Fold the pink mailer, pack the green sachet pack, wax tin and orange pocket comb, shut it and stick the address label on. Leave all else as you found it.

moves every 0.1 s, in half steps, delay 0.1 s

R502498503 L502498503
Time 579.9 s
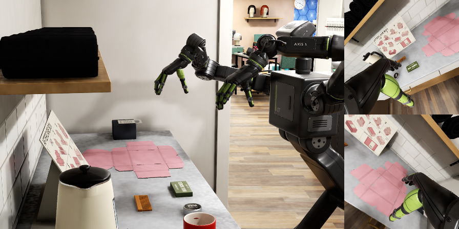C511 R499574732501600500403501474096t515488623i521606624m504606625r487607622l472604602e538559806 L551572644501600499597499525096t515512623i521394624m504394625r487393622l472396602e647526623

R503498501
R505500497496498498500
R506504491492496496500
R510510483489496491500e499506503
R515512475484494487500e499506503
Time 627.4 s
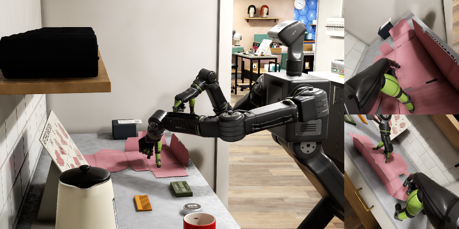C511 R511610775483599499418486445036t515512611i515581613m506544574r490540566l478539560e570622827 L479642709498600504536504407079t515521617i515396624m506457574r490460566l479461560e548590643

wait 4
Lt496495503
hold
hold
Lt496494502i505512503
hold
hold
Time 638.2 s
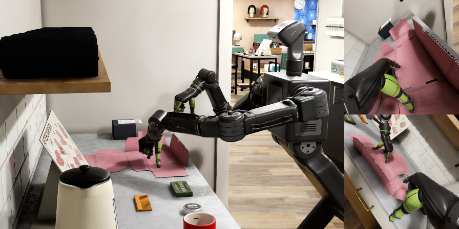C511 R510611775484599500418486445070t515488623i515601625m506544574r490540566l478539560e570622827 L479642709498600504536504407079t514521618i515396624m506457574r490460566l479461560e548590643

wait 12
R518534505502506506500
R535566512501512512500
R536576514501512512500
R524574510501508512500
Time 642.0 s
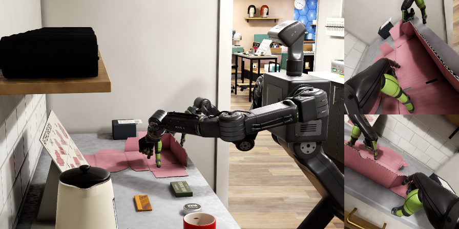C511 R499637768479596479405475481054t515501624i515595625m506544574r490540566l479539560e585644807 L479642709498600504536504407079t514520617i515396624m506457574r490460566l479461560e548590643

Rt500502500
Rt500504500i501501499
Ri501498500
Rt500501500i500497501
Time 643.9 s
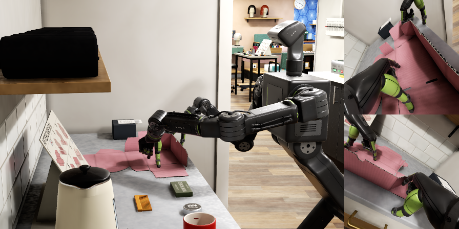C511 R498637767479596479405476483050t515502624i515591625m506543574r490540566l479539560e584645806 L479642709498600504536504407079t515520617i515396624m506457574r490460566l479461560e548590643

hold
hold
hold
hold
hold
Ri500502500
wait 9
Ri501500500
hold
R496500498499500498500t500506500i500496500
R493490486500506493500t500504500i500497500
R486480473501514484500t501515500i501486500m500500498r500500498l500500499
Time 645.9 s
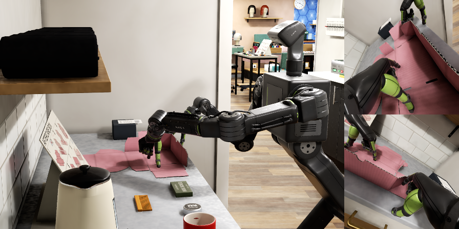C511 R498637767480596479404477483047t515505624i515589625m506543574r490540566l479539560e582644805 L479642709498600504536504407079t514520617i515396624m506457574r490460566l479461560e548590643

R486474469505516479500t501529497i502472497m500500497r500500497l500500497
R486472469510516479500t503540491i504461491m500500497r500500497l501500497
R490472471513514479500t499494500i499506500m500500502r500500502l500500501
R491476472514514481500i498523503m500500502r500500502l500500502
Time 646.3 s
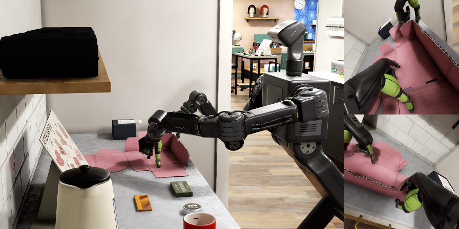C511 R496632761491598485401489493004t516533621i517560622m506543571r490540563l479539557e569641800 L479642709498600504536504407079t515520617i515396624m506457574r490460566l479461560e548590643

R492484474514510485500t499475504i497530503m500500502r500500502
R491492477512506489500t501488501i498517500m500500501r500500501l500500501
R495498486508502494500t500497500
Rt500501500i500503500
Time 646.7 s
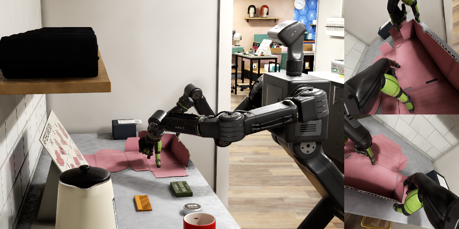C511 R495628757501600495400501501039t515512624i514588625m506543574r490540566l478539559e557635794 L479642709498600504536504407079t515520617i515396624m506457574r490460566l479461560e548590643

Ri501498500
Ri501496500
R497500499i501494500
Rt500499500i501498500
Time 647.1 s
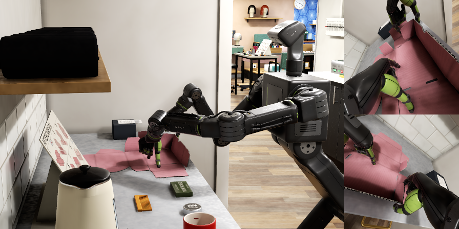C511 R495628756501600497400502501038t515513624i514588625m506543574r490540566l478539560e556635793 L479642709498600504536504407079t515520617i515396624m506457574r490460566l479461560e548590643

R498500494502500499500t500510500i501488501
R498500487506500498500i500487501
R498500482507500500500t500497500i500488500
R498500482i500487500
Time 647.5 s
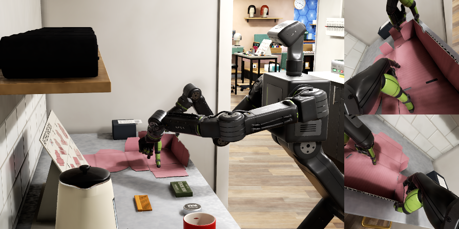C511 R495628755502600500400502501027t514518625i514577626m506543574r490540566l478539560e554634792 L479642709498600504536504407079t515520617i515396624m506457574r490460566l479461560e548590643

R500500483t501501499i501496499
R501500484t502520497i503485496m500500498r500500498l501500499
R503500486t503534492i504474491m500500497r500500497l501500497
R503500486t505537488i505468486m500500497r500500497
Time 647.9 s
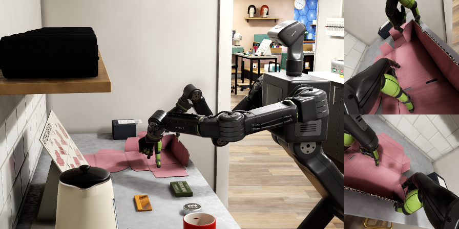C511 R495629752502600501400502501023t514518624i516568625m506543574r490540566l479539559e554634790 L479642709498600504536504407079t515520617i515396624m506457574r490460566l479461560e548590643

R504500488t504525490i503479490m500500497r500500497l501500497
R504498488t505523490i504481491m500500497r500500497
R504498485t505523491i502480491m500500497r500500497l500500498
R503498486i501479490m500500497r500500497l500500498
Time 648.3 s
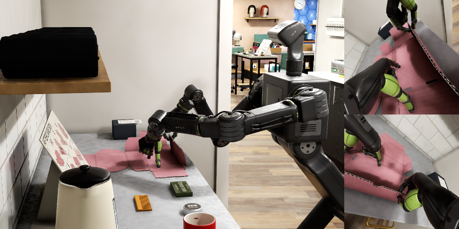C511 R496629750502600501400502501000t514537620i520553621m506543569r490540561l479539556e554634789 L479642709498600504535504407079t514520617i516397624m506457574r490460566l479461560e548590643

R502500489t507525490i504477489m500500497l500500498
R502502489t508520492i503483492m500500497r500501497l500501498
R502502489t508513496i502489496m500500497l500501498 Li503512503
Rt507507498i500494498m500501498
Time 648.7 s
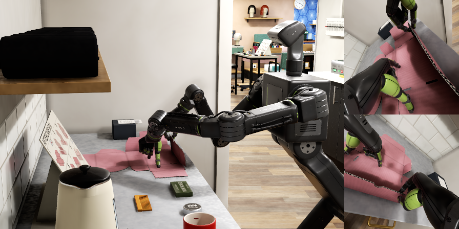C511 R497628749501600501400501502000t512538622i517553623m506543565r491540558l479540553e554634788 L479642709498600504535505407079t514520617i516397624m506457574r490460566l479461560e548590643

Rt507503500i499498500m500501498r499501499l500501499
Rt507501500i499500500m500501499 Li502512503
Rt504498501i500502501r499502500l500501500 Lt498495503
Rt501498501i500502501m500500502r500501501l500500501
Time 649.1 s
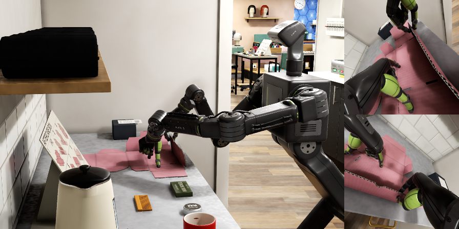C511 R497628748502600501400502501000t517535623i516556624m506545563r490541556l478541551e554634788 L480642709498600504535505406079t513520617i516396624m506457574r490460566l479461560e548590643

Rt499500501i500501501m500499503r500500502l501500502
Rt499500500m500499504r500499503l501499503
Rm500500504r500499503l501499503 Lt499495502i502512503
Rm500500504r500500503l500499503
